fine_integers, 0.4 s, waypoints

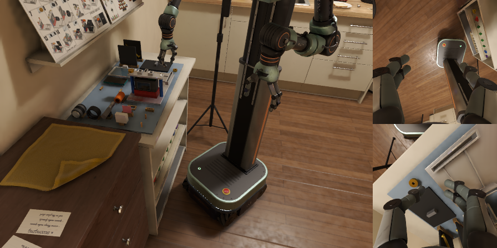R 133 -448 93, 0 0 -100, 100 3 0, 37, tips 0 -27 145, 12 27 147, -12 26 146. L 252 251 254, 0 0 -100, 0 -100 0, 100, tips 0 60 146, 12 -58 147, -12 -58 147. Base. Camera 991 671 789, -52 -57 -63, -75 66 2
13332,-44772,9277,21839,22561,10,3671,0,-2742,14538,1151,2651,14684,-1151,2626,14634,25153,25130,25440,-31400,-3,23,10019,0,5952,14568,1152,-5777,14680,-1151,-5777,14680,0,0,0

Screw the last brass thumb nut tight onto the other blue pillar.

6595,-46280,6202,19375,24664,-62,3622,0,-2670,14500,1151,2696,14679,-1151,2636,14628,25116,25135,25441,-31399,-2,32,10043,0,5866,14535,1151,-5767,14699,-1151,-5767,14699,-3,-8,-2
